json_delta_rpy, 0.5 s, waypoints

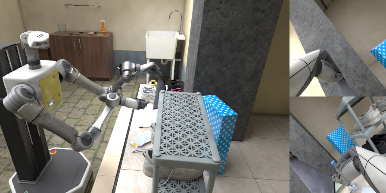R 675 185 300, 67 69 -26, 72 -70 0, 12, tips 15 31 134, 17 70 136, 7 47 81, -10 44 72. L 765 288 457, 76 10 -65, -64 -9 -76, 0, tips 17 -41 135, 18 -55 135, 7 -48 68, -11 -46 60. Camera 750 -1083 972, -6 89 -45, 100 7 2

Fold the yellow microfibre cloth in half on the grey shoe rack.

{"right": {"position": {"x": -0.3, "y": -0.4, "z": 0.5}, "rotation": {"roll": -0.3, "pitch": -0.1, "yaw": 0.2}, "thumb": {"thumb_x": 0.3, "thumb_y": -0.2, "thumb_z": 0.0}, "index": {"index_x": -0.2, "index_y": 0.5, "index_z": 0.1}, "middle": {"middle_x": -0.2, "middle_y": 0.3, "middle_z": -1.0}, "ring": {"ring_x": -0.7, "ring_y": 0.0, "ring_z": -0.1}}, "left": {"position": {"x": 0.0, "y": 0.2, "z": -0.4}, "thumb": {"thumb_x": 4.8, "thumb_y": -35.6, "thumb_z": -17.3}, "index": {"index_x": 6.7, "index_y": 33.4, "index_z": -18.9}, "middle": {"middle_x": 0.0, "middle_y": 0.5, "middle_z": 0.4}, "ring": {"ring_x": 0.0, "ring_y": 0.8, "ring_z": 0.6}}}
